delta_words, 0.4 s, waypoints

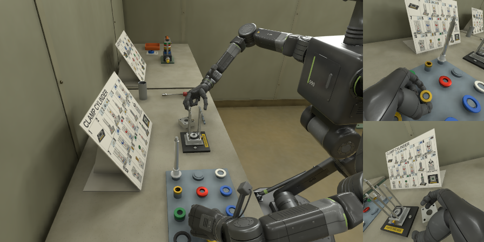R 86 531 976, 7 53 -84, -100 0 -8, 60, tips 15 9 124, 24 84 125, 6 84 125, -10 40 66, -22 39 59. L 87 596 448, 19 75 64, 96 0 -29, 15, tips 15 -25 125, 15 -68 126, 6 -44 75, -10 -40 66, -22 -40 59. Base. Camera 614, 1 53 85, 100 -2 0

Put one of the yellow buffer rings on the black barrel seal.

R right 0t500499500i500499500m500499500r500501499l500500500 L up 9 close 15t500496499i500505499m500500495r500500495l501500497 B500500500
